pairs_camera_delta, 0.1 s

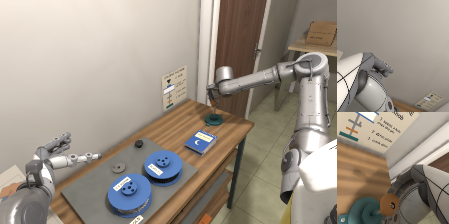R 263 -58 1201, 16 81 56, -21 -52 83, 44, tips 13 19 134, 26 78 136, 7 80 135, -11 47 60. L -232 90 553, 53 -24 81, 84 26 -47, 104, tips 9 10 133, 25 -112 135, 7 -113 135, -11 -113 131. Base. Camera 1599, -4 -84 -54

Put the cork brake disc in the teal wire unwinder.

R: position x=+0 y=+4 z=+2 grip=-14 thumb thumb_x=+1 thumb_y=+13 thumb_z=-2 index index_x=-1 index_y=-7 index_z=-1 middle middle_x=+0 middle_y=-6 middle_z=-1 ring ring_x=+0 ring_y=-1 ring_z=+0 | L: position x=+0 y=+0 z=+0 rotation rx=+0.1 ry=+0.0 rz=+0.0 | base forward=+0 left=+0 turn_left=+0.0
